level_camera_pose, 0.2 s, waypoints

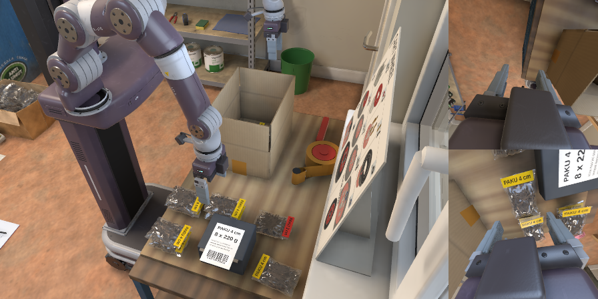R -76 764 661, 0 100 1, -42 1 -91, 93. L 141 665 1184, 6 100 -3, -36 0 -93, 60. Base. Camera 896, -4 69 72, 100 6 0
R481691415500600501458501409093 L535666546506600497464500407060 B500500500

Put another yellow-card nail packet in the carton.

R481691415501600500458500409093 L535666546507600498464501407060
